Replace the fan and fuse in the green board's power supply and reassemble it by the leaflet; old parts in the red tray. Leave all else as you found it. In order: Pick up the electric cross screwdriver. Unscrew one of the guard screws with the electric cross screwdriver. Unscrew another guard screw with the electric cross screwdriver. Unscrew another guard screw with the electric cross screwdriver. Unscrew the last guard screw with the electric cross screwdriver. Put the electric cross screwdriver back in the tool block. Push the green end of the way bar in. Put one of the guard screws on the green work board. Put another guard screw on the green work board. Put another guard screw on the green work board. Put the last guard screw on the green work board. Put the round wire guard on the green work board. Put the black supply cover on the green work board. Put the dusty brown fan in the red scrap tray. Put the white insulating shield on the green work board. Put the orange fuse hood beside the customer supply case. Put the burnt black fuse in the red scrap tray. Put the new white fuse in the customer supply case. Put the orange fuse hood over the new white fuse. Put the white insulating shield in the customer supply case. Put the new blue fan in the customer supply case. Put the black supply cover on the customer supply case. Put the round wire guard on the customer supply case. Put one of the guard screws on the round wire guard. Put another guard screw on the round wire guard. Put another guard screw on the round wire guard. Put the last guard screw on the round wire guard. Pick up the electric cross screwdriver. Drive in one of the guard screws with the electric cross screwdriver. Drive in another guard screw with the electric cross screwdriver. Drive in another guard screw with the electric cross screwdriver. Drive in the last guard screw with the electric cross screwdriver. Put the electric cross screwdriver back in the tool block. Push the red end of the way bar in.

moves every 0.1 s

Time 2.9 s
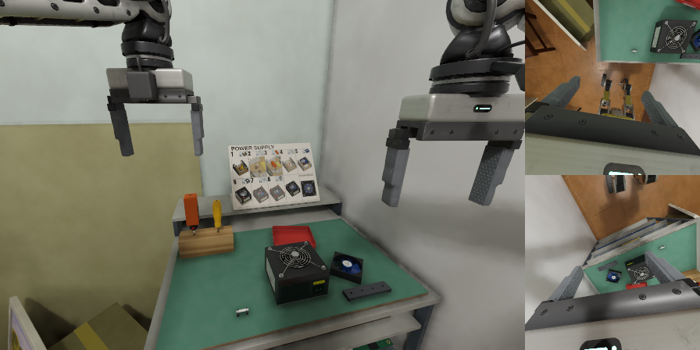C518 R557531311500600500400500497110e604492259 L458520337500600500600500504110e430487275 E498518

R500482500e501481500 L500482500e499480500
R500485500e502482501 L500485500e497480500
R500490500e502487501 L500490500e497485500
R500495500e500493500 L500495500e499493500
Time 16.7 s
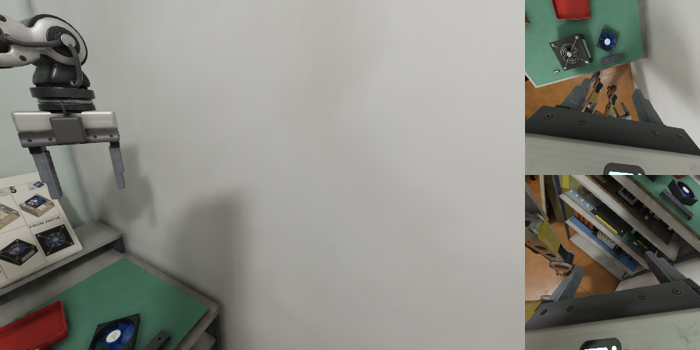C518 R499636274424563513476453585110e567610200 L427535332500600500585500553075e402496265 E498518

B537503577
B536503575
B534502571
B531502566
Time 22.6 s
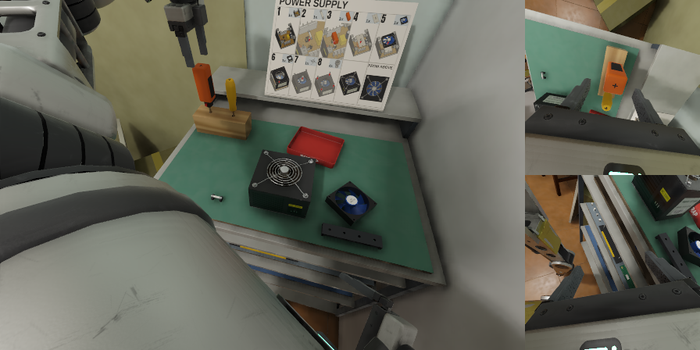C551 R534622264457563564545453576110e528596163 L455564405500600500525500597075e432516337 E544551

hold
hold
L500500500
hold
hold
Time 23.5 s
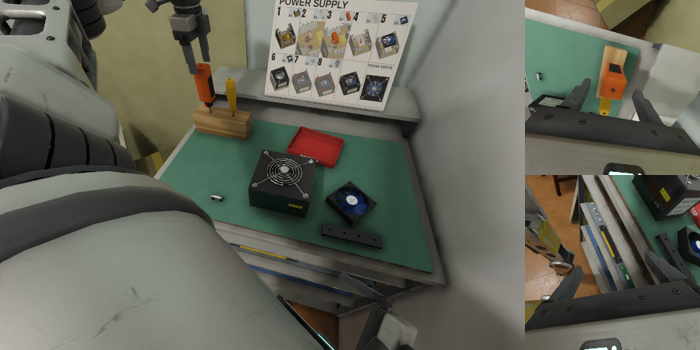C551 R534622264457563564545453576110e528596163 L456570406500600500525500597075e433517338 E544551

L499528500
L499527500
L500522500
L501516500
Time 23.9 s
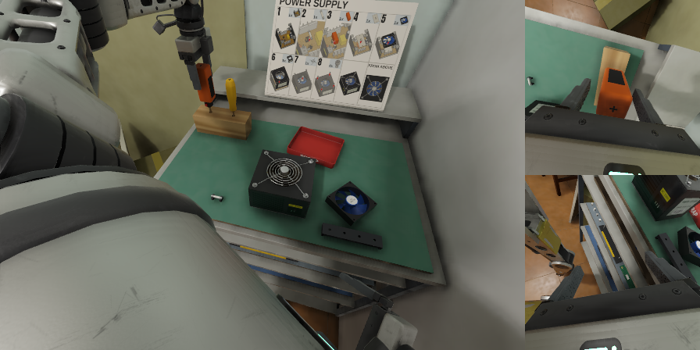C551 R534622264457563564545453576110e528596163 L456580406500600500525500597075e432521338 E544551

L500508500
L500503500
hold
hold
L500499500501500500460
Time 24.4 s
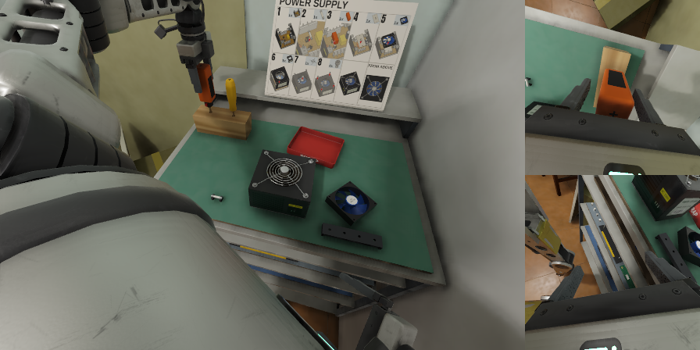C551 R534622264457563564545453576110e528596163 L456583406500600500525500597075e432522338 E544551

L500499500501500500460
L499500500500500500460
L500501500499500500460
L500499500500500500490
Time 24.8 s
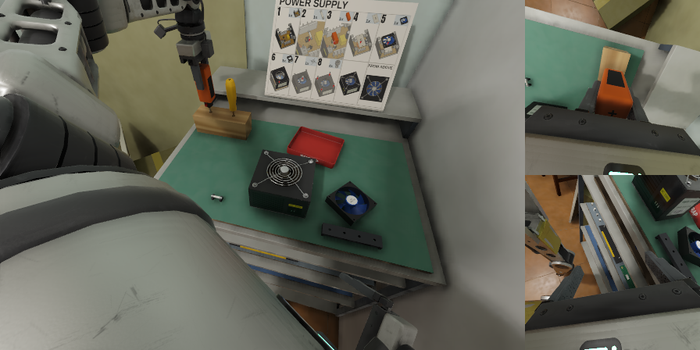C551 R534622264457563564545453576110e528596163 L456583406500600500525500597042e432522338 E544551

L500490500500500500490
L500479500500500500490
L501472500
L500470500
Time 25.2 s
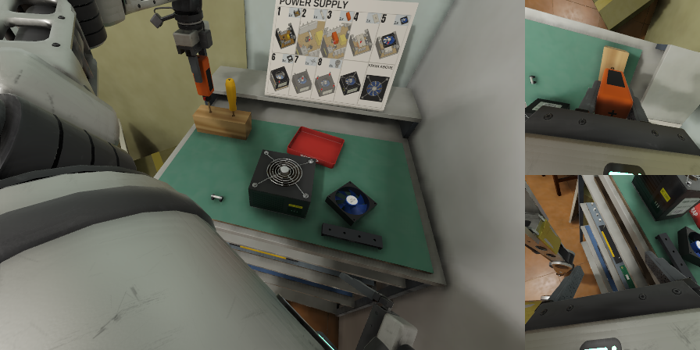C551 R534622264457563564545453576110e528596163 L456575406500600500525500597042e432520338 E544551

L500470500
L501472498500501500500
L505477490500505500500
L510481481500510500500
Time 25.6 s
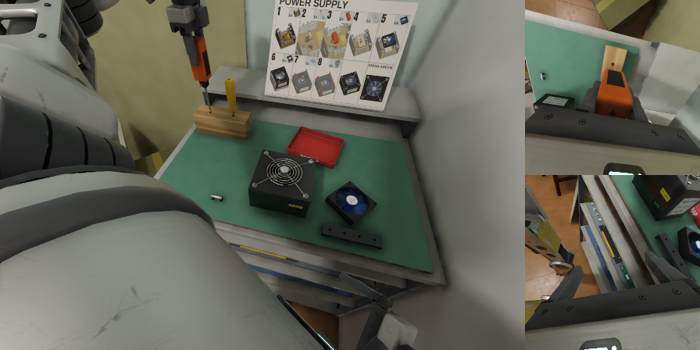C551 R534622264457563564545453576110e528596163 L456564404500600500529500596042e431516337 E544551

L513486473500515500500
L516490468500517500500
L517493466499518500500
L517494466499519500500
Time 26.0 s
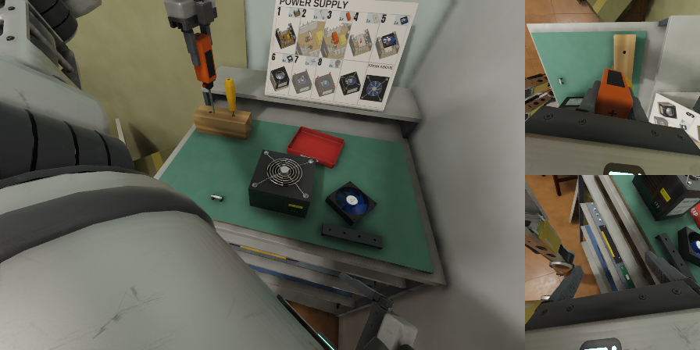C551 R534622264457563564545453576110e528596163 L463559391500600501551500586042e423519332 E544551

L517495466499519499500
L517496466499518499500
L518497466499518500500
L518497466499519500500
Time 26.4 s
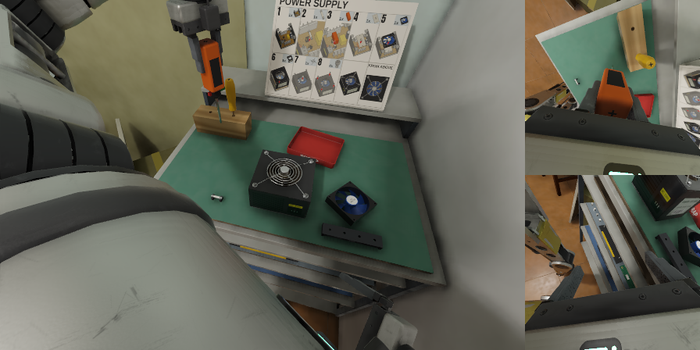C551 R534622264457563564545453576110e528596163 L470558376500600500573500568042e418522330 E544551

L517497466499519500500
L517498466500518500500
L517498466500518500500
L517498466499519500500
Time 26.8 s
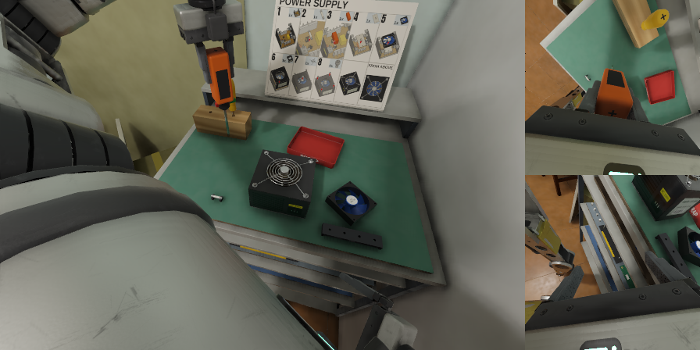C551 R534622264457563564545453576110e528596163 L478557361500600501589500545042e417523329 E544551

L517498467499519500500e501495500
L517498467499518499500e503493501
L517498466499518499500e504494502
L517499466499519500500e505492503
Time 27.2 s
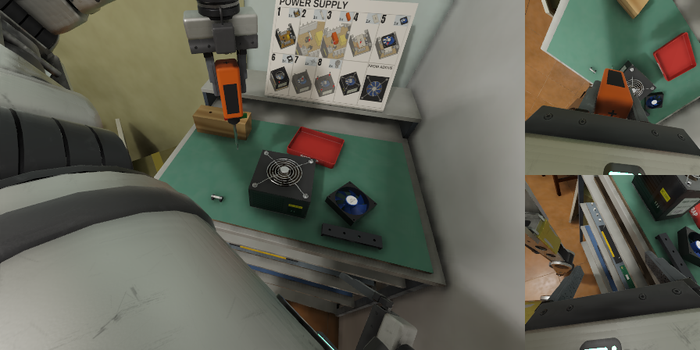C551 R534622264457563564545453576110e528596163 L485556346501600500598499517042e418521329 E544551

L517498467500518500500
L517498467500518500500
L516500468499518500500
L515500470499516500500
